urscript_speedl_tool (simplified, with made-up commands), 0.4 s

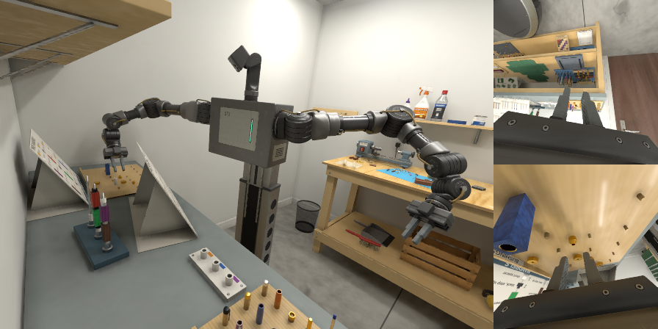R -653 419 1148, 41 79 -46, 74 0 67, 28. L 557 366 612, -61 74 -28, 35 -7 -93, 22. Base. Camera 1341, 3 28 96, 100 -9 0

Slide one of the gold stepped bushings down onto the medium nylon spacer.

right: speedl(in_tool([0.041, 0.003, 0.051, 0.00, 0.00, 0.00]), a=5)
right: rq_move(189)
left: speedl(in_tool([0.000, 0.000, 0.000, 0.00, 0.00, 0.00]), a=5)
left: rq_move(203)
set_base([0.000, 0.000, 0.000])
